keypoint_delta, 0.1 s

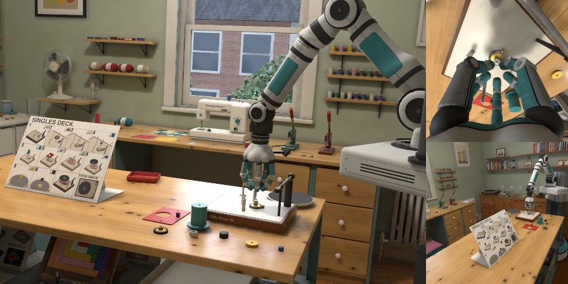R 172 423 1575, 0 100 0, -64 0 -76, 26, tips 0 -21 147, 20 -6 147, 12 17 146, -12 17 147, -20 -6 146. Base. Camera 538, 1 17 98, 100 -5 0

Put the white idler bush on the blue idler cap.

R500533500503500503497500497t500500500i500500500m500500500r500500500l499499500 B500500500
